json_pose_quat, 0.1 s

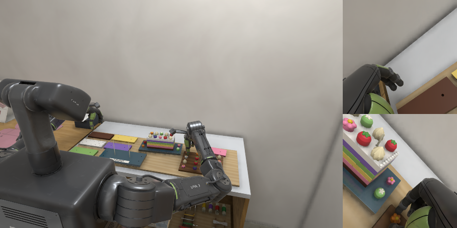R 631 -253 888, 0 1 -100, 96 27 0, 8, tips 15 30 124, 15 62 126, 6 43 74, -10 40 66, -22 39 59. L 686 323 944, 0 0 -100, -100 1 0, 69, tips 15 -5 124, 24 -88 125, 6 -89 125, -10 -40 66, -21 -39 60. Base. Camera -303 -392 1536, 88 22 -42, 24 -97 1
{"right": {"position": [0.631, -0.253, 0.888], "rotation": [0.002, -0.606, -0.795, -0.002], "gripper": 0.008, "thumb": [0.015, 0.030, 0.124], "index": [0.015, 0.062, 0.126], "middle": [0.006, 0.043, 0.074], "ring": [-0.010, 0.040, 0.066], "little": [-0.022, 0.039, 0.059]}, "left": {"position": [0.686, 0.323, 0.944], "rotation": [0.001, 0.703, -0.711, -0.001], "gripper": 0.069, "thumb": [0.015, -0.005, 0.124], "index": [0.024, -0.088, 0.125], "middle": [0.006, -0.089, 0.125], "ring": [-0.010, -0.040, 0.066], "little": [-0.021, -0.039, 0.060]}, "base": [0.000, 0.000, 0.000]}

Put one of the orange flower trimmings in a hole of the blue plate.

{"right": {"position": [0.630, -0.253, 0.886], "rotation": [0.003, -0.606, -0.796, 0.000], "gripper": 0.000, "thumb": [0.015, 0.031, 0.124], "index": [0.015, 0.058, 0.125], "middle": [0.006, 0.044, 0.074], "little": [-0.021, 0.039, 0.059]}, "left": {"thumb": [0.015, -0.004, 0.124], "index": [0.024, -0.089, 0.125], "ring": [-0.010, -0.041, 0.066]}}
